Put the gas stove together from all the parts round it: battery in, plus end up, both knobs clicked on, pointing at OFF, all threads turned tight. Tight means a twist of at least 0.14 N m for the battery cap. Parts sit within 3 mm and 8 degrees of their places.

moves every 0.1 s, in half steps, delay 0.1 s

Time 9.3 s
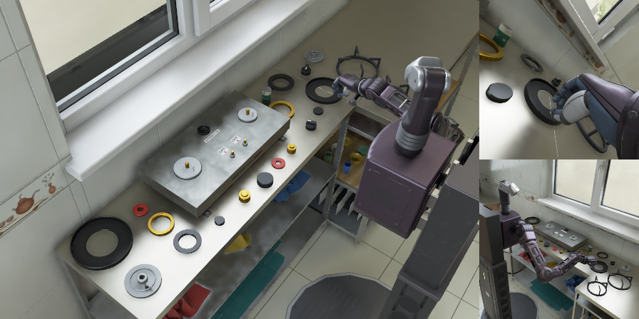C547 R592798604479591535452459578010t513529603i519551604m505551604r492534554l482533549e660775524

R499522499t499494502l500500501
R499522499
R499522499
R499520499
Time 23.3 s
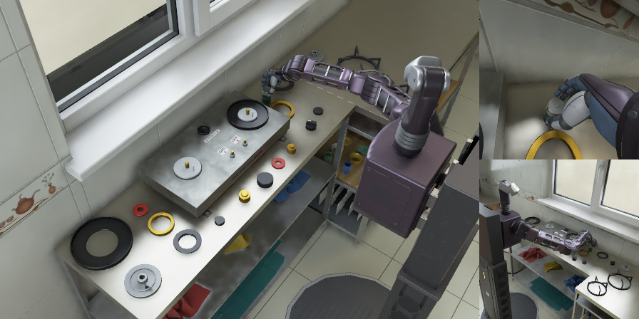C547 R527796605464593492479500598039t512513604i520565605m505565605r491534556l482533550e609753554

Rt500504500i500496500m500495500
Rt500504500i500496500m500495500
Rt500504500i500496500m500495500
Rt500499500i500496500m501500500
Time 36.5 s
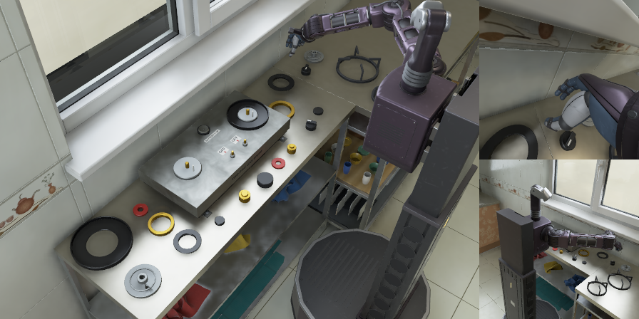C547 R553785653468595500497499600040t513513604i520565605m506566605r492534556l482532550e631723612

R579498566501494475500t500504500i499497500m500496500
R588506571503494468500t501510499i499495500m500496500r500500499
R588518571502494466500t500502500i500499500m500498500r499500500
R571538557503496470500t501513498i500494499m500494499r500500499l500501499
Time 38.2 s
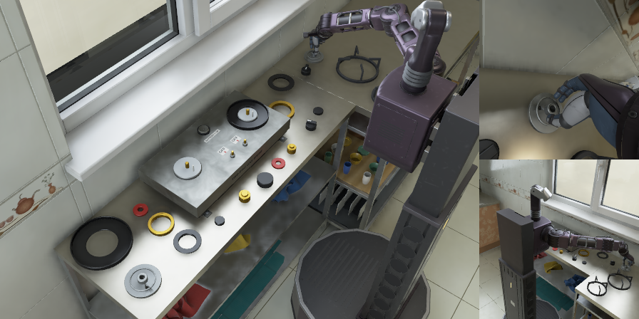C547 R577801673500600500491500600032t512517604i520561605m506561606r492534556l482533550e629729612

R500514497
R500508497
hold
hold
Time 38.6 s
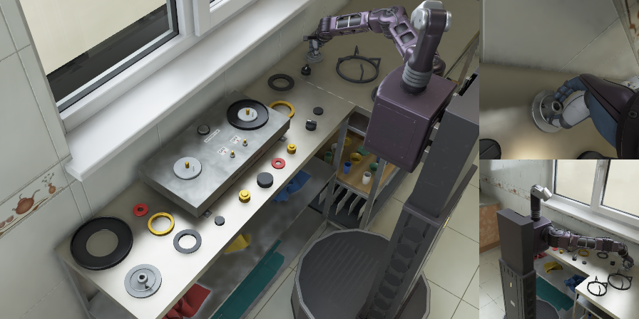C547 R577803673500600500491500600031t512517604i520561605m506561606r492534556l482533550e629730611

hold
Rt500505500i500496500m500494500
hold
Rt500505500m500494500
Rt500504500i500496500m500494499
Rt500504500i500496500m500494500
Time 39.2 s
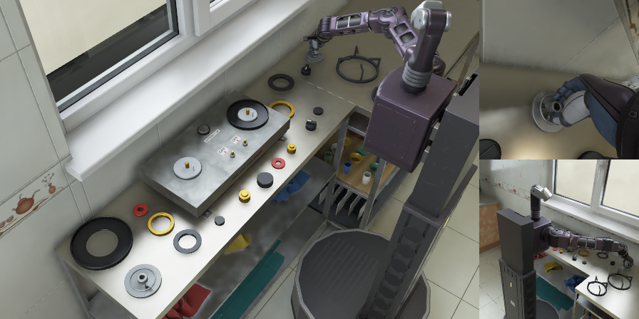C547 R577803673500600500491500600022t512522604i520557605m505555606r492534556l482533550e629730611

Rt500504500i500496500m500495500
Rt500499500i500496500m500500499
Ri500496500m500501499
Ri500496500
Rt500503500i500501500m500499500r500500499
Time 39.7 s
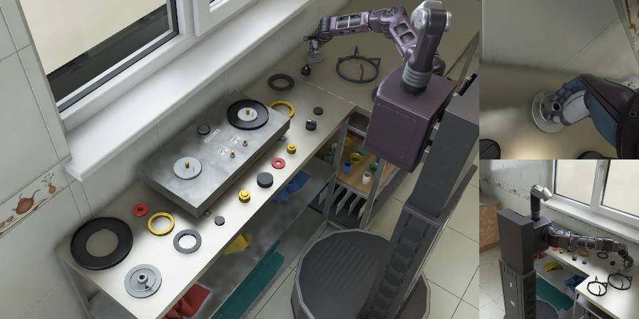C547 R577803673500600500491500600018t512521605i520551605m506554605r492534556l482533550e629730611

Rt501510498i500498499m499495499r500500498l500500499
Rt501512497i499497498r500500497l501500498
Ri499495498m500495498
Rt501512496i499494498m500494497r500500497l501500498
Rt501513496i499493498m500493497l501500498
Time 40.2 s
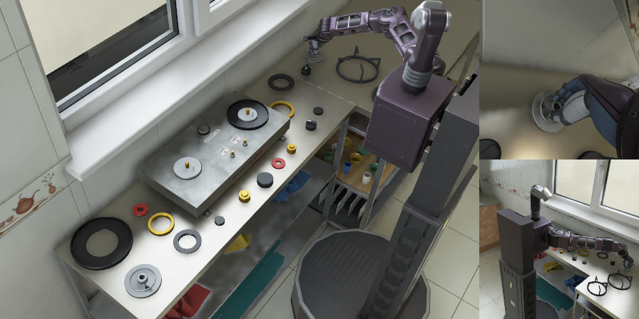C547 R577803673500600500491500600015t513524604i520552605m505553605r492534554l483533549e629730611

Rr500500498
Rt501514496r500500498l500500498
Rm500493497r500500498l500500498
R499494496500498500500r500500498l500500498
R495472491500494500500t501515496i499493498m500492497r500500498l500500498
R488448481500488500500t501515495
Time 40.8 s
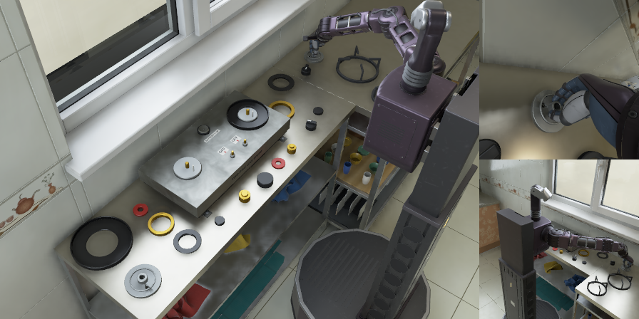C547 R577803672500600500491500600015t513525604i520551605m505553605r492533550l483533545e629730611

R470436452501476501500t501516495r499501498l500501499
R453438421501464501500t501517494i498492497m499491496
R438448402500456500500t501518494i498491497m499490496l500501499
R433458393499450499500r500501499l500501499
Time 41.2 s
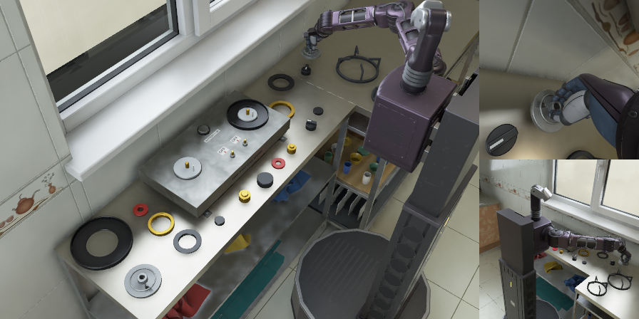C547 R570792662499600501472499596014t513525604i520551605m505553605r491534548l482534544e636724612

R432466392499444499500e499472499
R430470390500440500500r500501499e492474500
R429470389499438501500e486476499
R432472389499436501500e480482499
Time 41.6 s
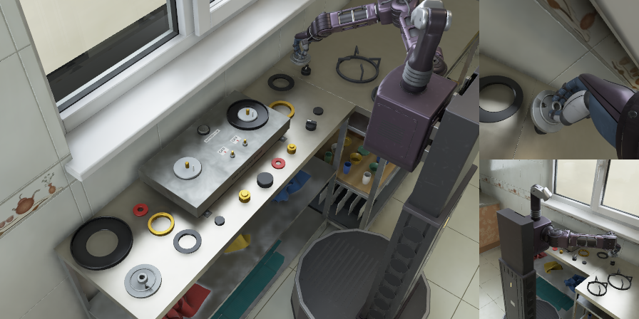C547 R557785641500600501438499578014t513525604i520551605m505552605r492535547l482534543e635719612

R430470390500434500500
R430472390500432500500
R430472390499432499500
R430470390497434500500
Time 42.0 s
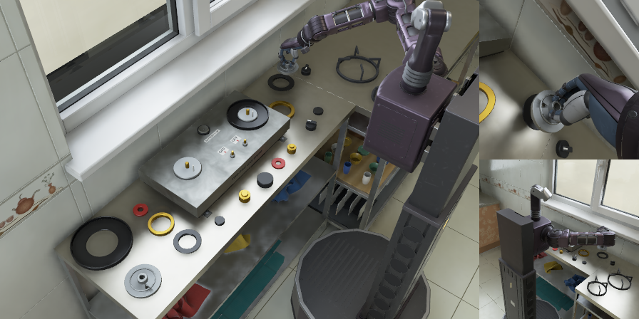C547 R543780620500600501410500543014t513525604i519551605m505552605r492535547l482534543e627716611

R430470390499436501500e440480490
R430470390499436501500
R430470390500438500500
R432472392500442500500
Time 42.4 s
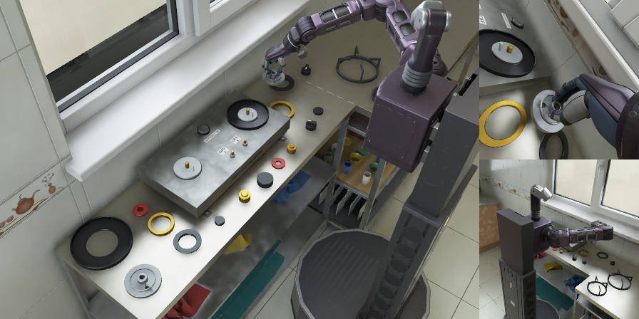C547 R529774598500600500400500500014t513525604i519551605m505552605r492535547l482534543e614713609

R432474392500444500500
R432478392500448500500e417508467
R436492396499456501500e418510463
R445506409500464503500
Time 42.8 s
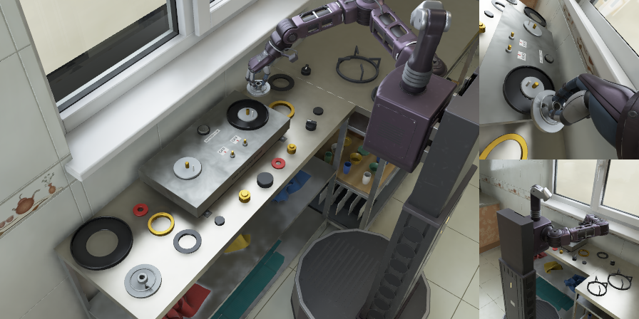C547 R515770577500600500407500463014t513525604i520551605m505552605r492535547l482534543e597714603

R465524440501476501500
R483534469500486500500
R495526491500494500500t500518494m500490495r500501500l500501500
hold
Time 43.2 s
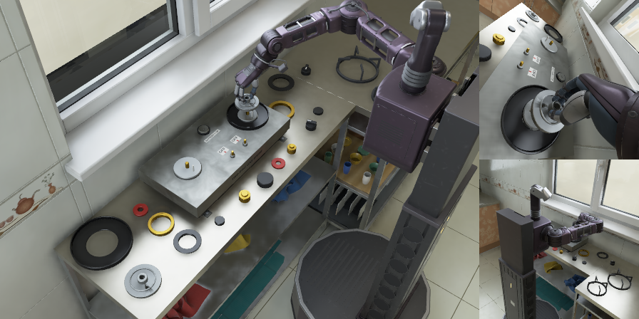C547 R509774567500600500413500450014t513525604i520551605m505552605r492535547l482534543e590718599

R500500497
hold
hold
hold
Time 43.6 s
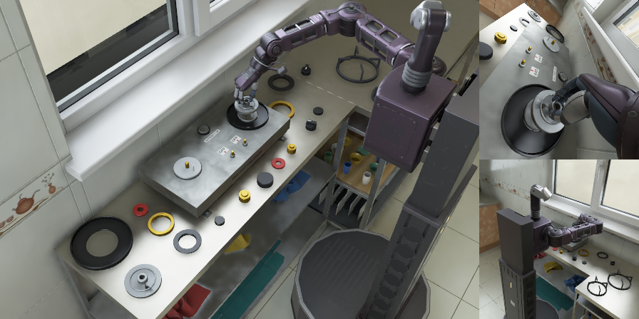C547 R508776567500600500414500449014t512525604i519551605m505552605r492536547l482535543e590719599

hold
R503498494500494500500
R509500492499488501500
R509502492500488500500
R504504496
R500506497
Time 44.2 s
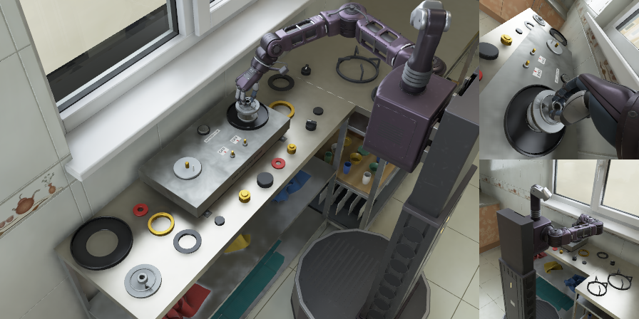C547 R510776566500600500417500444014t512525604i519551605m505552605r492536547l482535543e590721599

R500508497
R500510497
R500510497
R500510497
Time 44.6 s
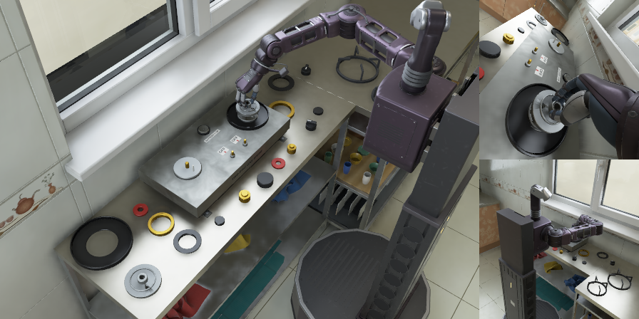C547 R510778566500600500417500444014t512525604i519551605m505552605r492536547l482535543e590722599

R500510497
R500510497
R500510497
R500508497
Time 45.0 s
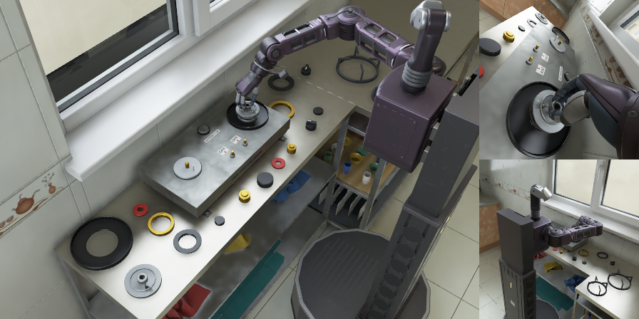C547 R509781566500600500417500444014t512525604i519551605m505552605r492536547l482535543e590724599

R502510496
R502510496
R500510497
R500506497
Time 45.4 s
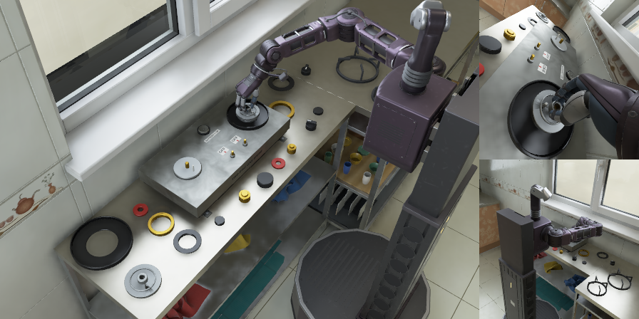C547 R510783566500600500417500444014t512525604i519551605m505552605r492536547l482535543e590725599

R500502497
hold
hold
Rt502518494i499492497
hold
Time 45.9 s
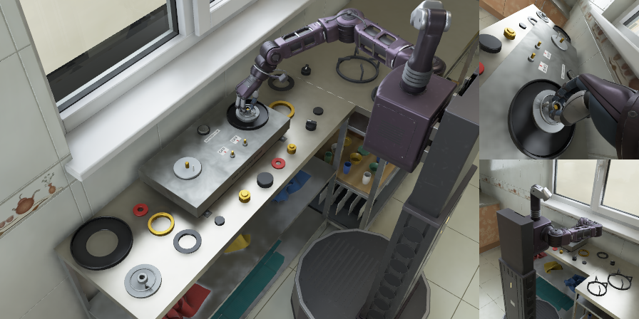C547 R509784566500600500417500444014t512525604i520551605m505552605r492536547l482535543e590725599

R500500497
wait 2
R500502497t502513496i499495498m500493497
R500502497500498500500t500504499i500498499m500498499
Rt500499500i500501500m500501500
R500496497500500500500t500497500i500503500m500503500
R502474496t500495500i500506500m500506500e503478503
R507452493t500487500i500515500m500514500r500500501l500500502e507464505
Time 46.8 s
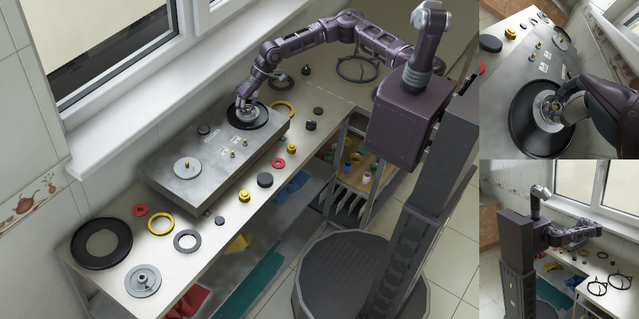C547 R510783566500600499417500444019t512522604i520553605m506554605r492536547l482535543e590724599

R528452480501496501500t501490500i500513501m500512500r500498505l500498504e518460511
R551474464500494500500t501494500i500508500m500507500r500499504l501498505
R579504447500492500500i500502500r500499506l500499503
R598532436501490499500r500499504
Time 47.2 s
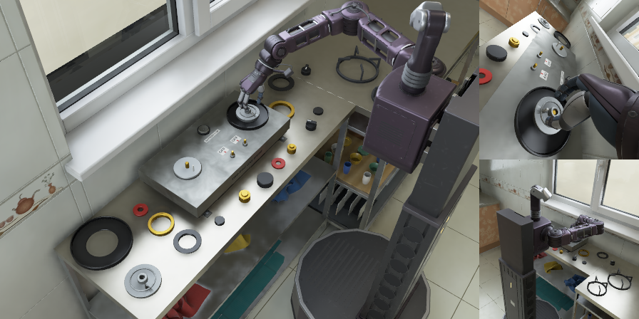C547 R516776562499600500419499441041t513512604i520566605m506566605r492535551l482533547e595718602

R609548426500488500500r500499504l500500501
R609552426500488500500r500500502l500500501
R597560434499490499500r500500501l501499502
R582568445499492499500
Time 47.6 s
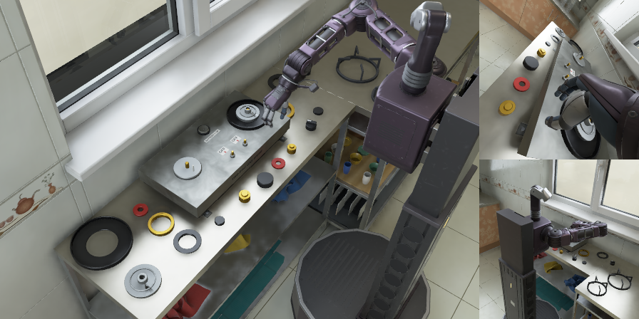C547 R537785548499600500424499436041t513512604i520566605m506566605r492534555l482534548e602721606

R551568464499494499500e507554502
R522556483500496500500l500500501e500542497
R503534494e497522497
Re499510499
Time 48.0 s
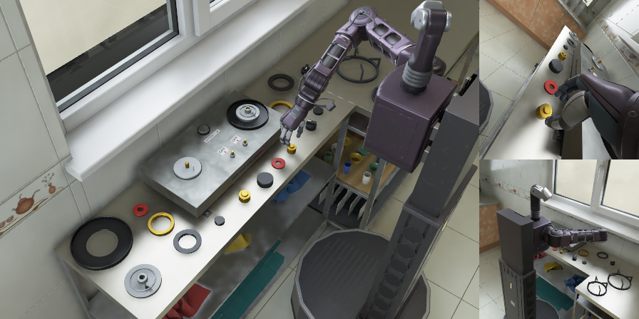C547 R546798542499600500426499433041t513512604i520566605m506566605r492534555l482533550e603730606

hold
hold
hold
hold
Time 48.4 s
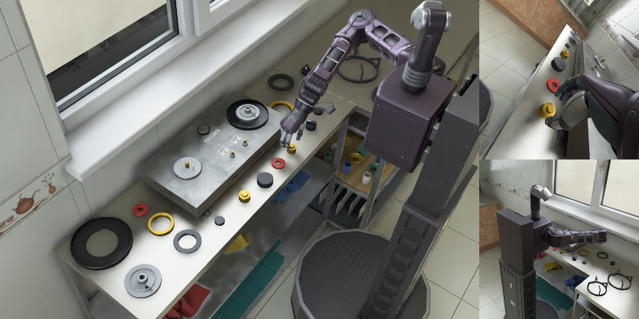C547 R546798542499600500426499433041t513512604i520566605m506566605r492534555l482533550e603730606

hold
R499500499
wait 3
R500508500501500499500
R500516500
R500524500
R500526500
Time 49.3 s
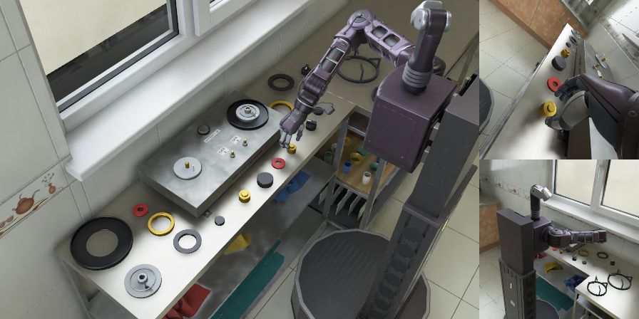C547 R546800543500600500426500433041t513512604i520566605m506566605r492534555l482533550e603731605

R499522499
R500516497
hold
hold
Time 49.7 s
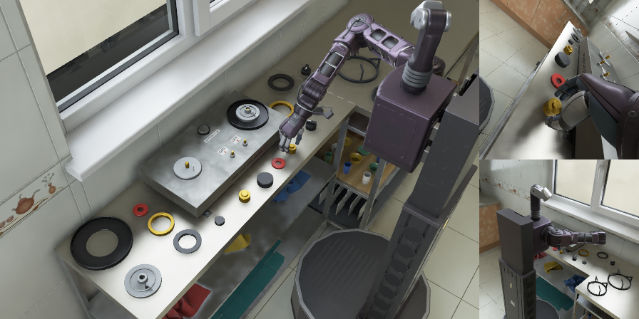C547 R546804543500600500426500433041t513512604i520566605m506566605r492534555l482533550e602734605

hold
Rt500505500i500495500m500495500
hold
Rt500505500m500495500
Rt500504500i500496500m500495500
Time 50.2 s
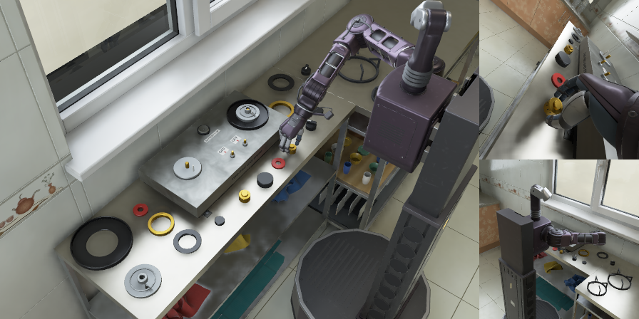C547 R546805543500600500426500433033t513516605i520562605m506562605r492534555l482533550e603734605

Rt500504500i500496500m500495500
Rt500504500i500496500m500495500
Rt500504500i500496500m500495500
Rt500501500i499500500m499500500
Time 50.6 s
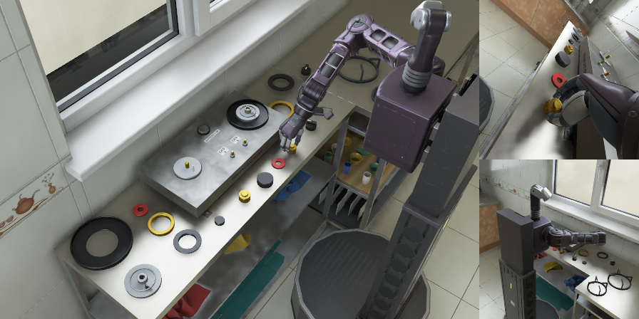C547 R546805543500600500426500433026t513519605i520558605m506557605r492534555l482533550e603734605

Rt500509498i499497499m499497499r500500499l500500499
Rt501517495i499494498m499494497r500500497l501500498
Rt502520494i499491498m500492497
Rm500491497l501500498
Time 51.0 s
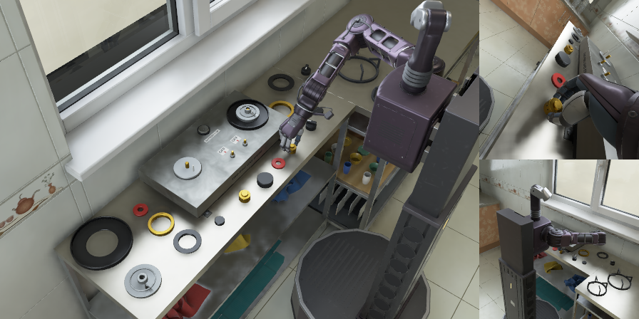C547 R546805543500600500426500433024t513521604i520558605m505557605r492534554l482533549e603734605

Rt501518495i499489498m500490497r500500498l500500498
R499484499r500500498
R499456499500502500500r500500498l500500498
R496422501500504500500i498490497r500500498
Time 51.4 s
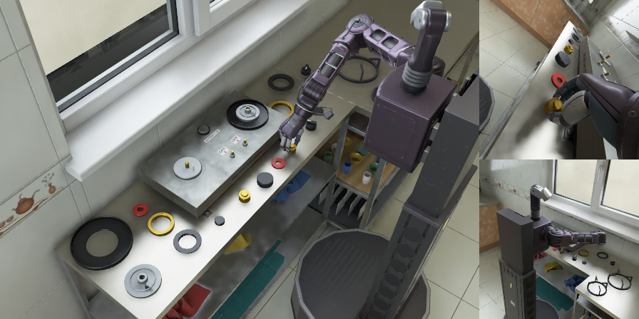C547 R546803543500600500426500433022t513521604i521557606m505556605r492534551l482533547e603732605

R491394502500506500500
R481378509500508500500m500492496r500500498l500501498e503402500
R471376516500510500500e503406494
R452392527500510500500
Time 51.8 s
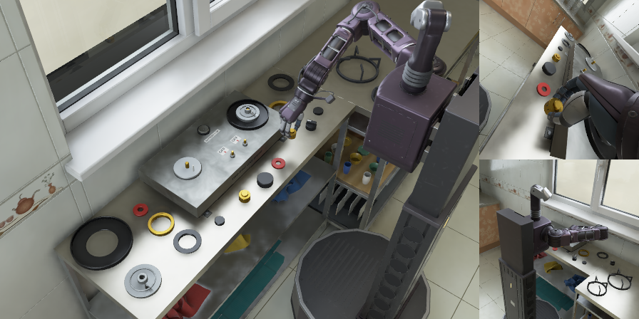C547 R543782545500600500423500437022t513521604i520557605m505556605r492534549l482534545e604715606

R428420543499510499500m500492497r500501499l500501499
R407456555500510500500
R394488561500510500500
R396516561500510500500
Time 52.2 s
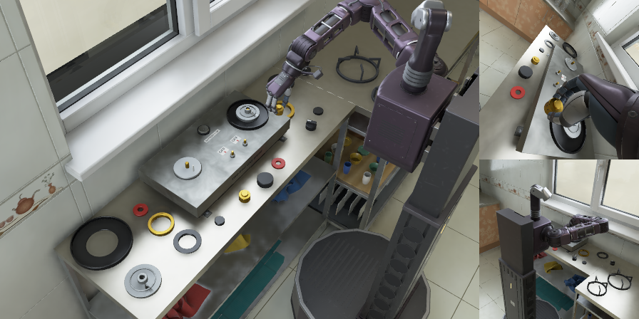C547 R528768554500600500419500442023t513521604i520557605m505556605r492534548l482535544e599711603

R403532563500510500500r499501499l500501499
R425540551e456536478
R454540533501504501500e470530484
R477532516
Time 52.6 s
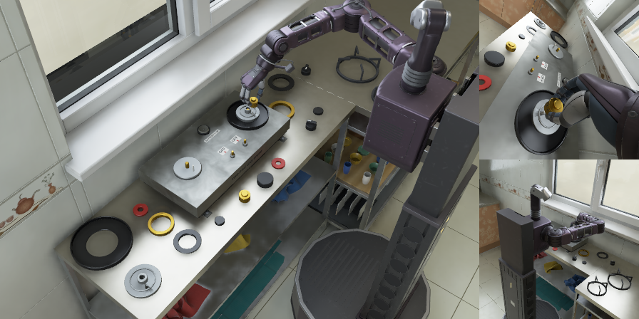C547 R511774565501600499416500446023t513521604i520557605m505556605r491535547l482536543e591718599

R493518504
R499506499
hold
hold
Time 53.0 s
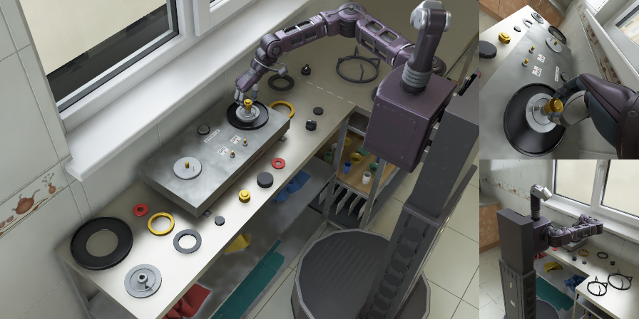C547 R509777567500600500415500447023t513521604i520557605m505556605r491535547l482536543e590720599

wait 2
R501500499493502504500
R503502500487500509500
R506504500488500508500
R504506499
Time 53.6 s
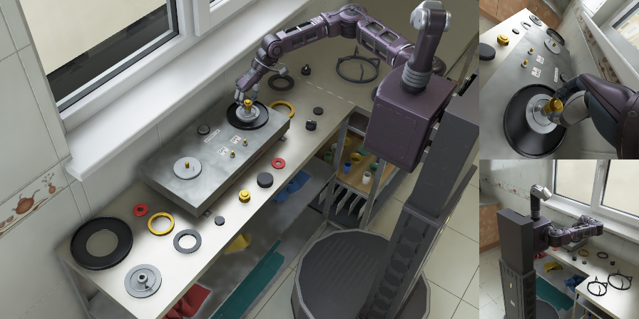C547 R509778567496600494415494447023t513521604i520557605m505556605r491535547l482536543e593724601

R500506494
R499510496500500500500
R500512497
R501512499
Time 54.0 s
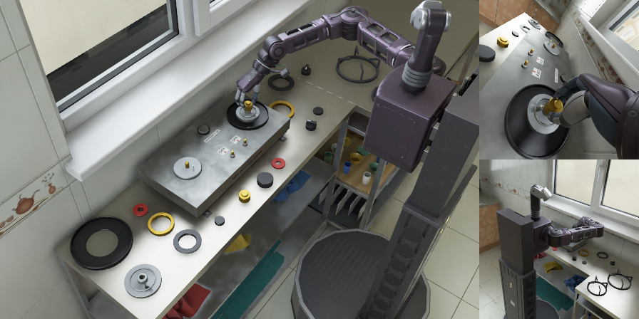C547 R509779567496600493415492447023t513521604i520557605m505556605r491535547l482536543e593725601

R501510499
R500510497
R500510497
R500510497
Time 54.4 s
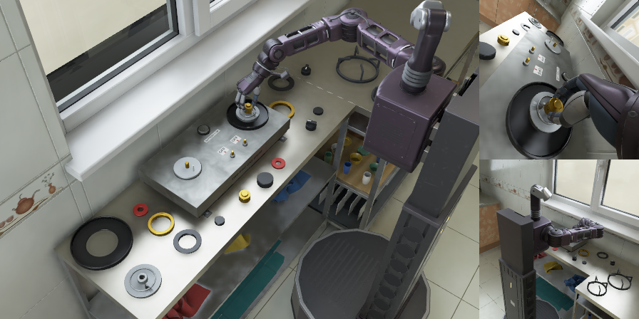C547 R509782567496600493415492447023t513521604i520557605m505556605r491535547l482536543e593726601

hold
hold
hold
R500500497
